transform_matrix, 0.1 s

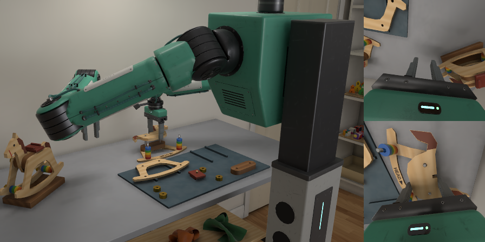R 658 -28 77, 0 -1 -100, 100 -1 0, 67. L 561 334 176, 0 -1 -100, 1 100 -1, 34. Base. Camera -684 951 673, 73 -61 -31, -64 -77 2
right matrix: 0.006 1.000 -0.003 0.658 1.000 -0.006 -0.006 -0.028 -0.006 -0.003 -1.000 0.077; gripper: 0.067
left matrix: -1.000 0.005 -0.002 0.561 0.005 1.000 -0.009 0.334 0.002 -0.009 -1.000 0.176; gripper: 0.034
base: 0.000 0.000 0.000

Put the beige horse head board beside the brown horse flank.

right matrix: 0.006 1.000 -0.002 0.657 1.000 -0.006 -0.007 -0.028 -0.007 -0.002 -1.000 0.066; gripper: 0.058
left matrix: -1.000 0.005 -0.002 0.561 0.005 1.000 -0.008 0.334 0.002 -0.008 -1.000 0.176
